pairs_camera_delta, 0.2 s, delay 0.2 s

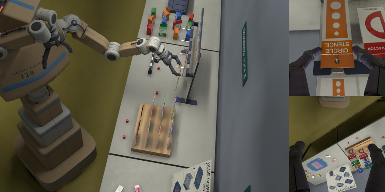R -402 -175 1546, 0 63 78, 71 -55 45, 126, tips 0 -74 146, 0 74 147. L 204 -157 1941, 65 52 56, 15 -80 57, 61, tips 0 39 146, 0 -38 147. Base. Camera 1729, 7 -57 -82

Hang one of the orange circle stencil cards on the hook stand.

R: position x=+0 y=+0 z=+0 | L: position x=+24 y=+4 z=-1 rotation rx=-0.1 ry=+0.2 rz=-0.1 grip=-15 thumb thumb_x=+0 thumb_y=-12 thumb_z=-2 index index_x=+0 index_y=+16 index_z=-2 | base forward=+0 left=+0 turn_left=+0.0
